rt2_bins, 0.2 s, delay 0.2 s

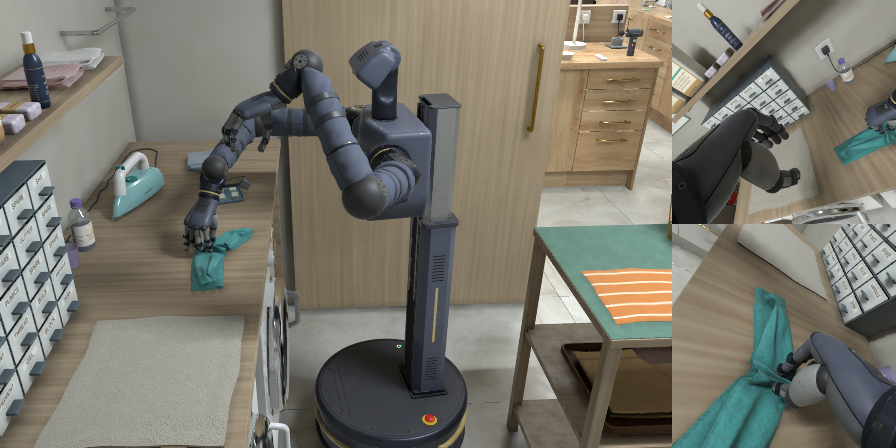R 565 90 914, 0 0 -100, 48 88 0, 4, tips 14 31 125, 22 49 125, 6 51 126, -13 48 122, -28 87 110. L 439 302 1283, 18 0 -98, -98 1 -18, 46, tips 15 -16 124, 21 -77 125, 4 -78 125, -12 -78 122, -27 -80 109. Base. Camera 468 1675 1774, -15 -88 -45, -99 17 -1

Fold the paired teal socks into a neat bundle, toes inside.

0 128 129 143 128 128 128 255 128 130 127 128 127 128 128 128 128 128 128 128 128 128 128 128 128 128 128 128 128 132 128 128 128 128 128 128 128 128 128 128 128 128 128 128 128 128 128 128
